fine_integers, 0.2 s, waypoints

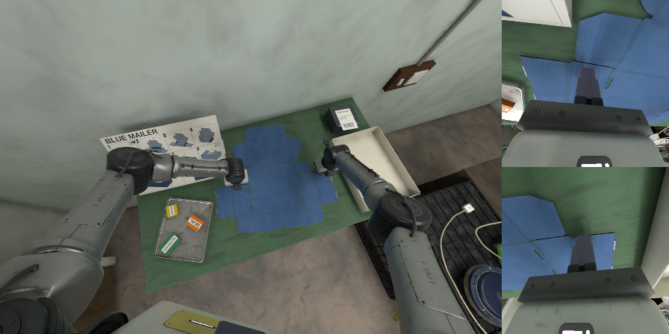R 589 -230 36, 0 0 -100, 37 -93 0, 0. L 445 128 36, 0 0 -100, 38 -93 1, 0. Base. Head 13 69. Camera 215 13 883, 35 8 -93, 23 -97 0
58939,-22974,3571,-30822,-5984,54,0,44495,12835,3557,30786,6012,32,0,0,0,0,2301,12003

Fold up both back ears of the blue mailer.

59525,-24168,3571,-30846,-5995,36,0,43985,14152,3557,30793,6009,-22,0,0,0,0,2296,11999
